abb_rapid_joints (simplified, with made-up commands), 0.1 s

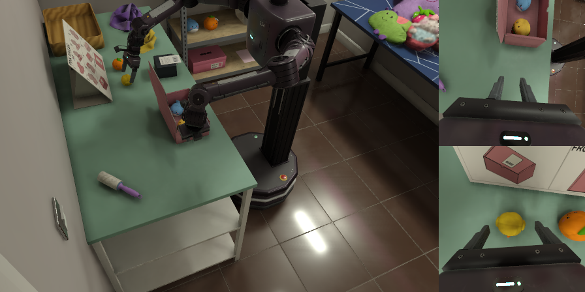R joints 83 44 -111 53 -44 9 -83, 672 -398 832, 37 7 -93, 16 -99 -1, 99. L joints 116 45 -133 74 -63 46 -148, 556 295 991, -9 -39 -92, -100 0 9, 34. Torso joints 741. Base. Camera 878 1194 2015, -29 -60 -75, -92 40 4
T_ROB_R: MoveAbsJ [82.9,43.9,-110.5,52.9,-43.9,9.1,-83.2], v10, fine, tool0;
T_ROB_R: g_MoveTo 99.4;
T_ROB_L: MoveAbsJ [115.6,44.8,-132.6,73.9,-63.4,46.4,-148.0], v10, fine, tool0;
T_ROB_L: g_MoveTo 34.2;
Set_torso [741.5];
Set_base [0.0,0.0,0.0];

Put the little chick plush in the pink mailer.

T_ROB_R: MoveAbsJ [80.5,41.1,-110.6,48.4,-41.9,10.3,-83.6], v200, fine, tool0;
T_ROB_L: MoveAbsJ [115.7,45.0,-132.5,74.2,-63.5,46.3,-147.9], v20, fine, tool0;
Set_base [-0.1,0.0,0.0];
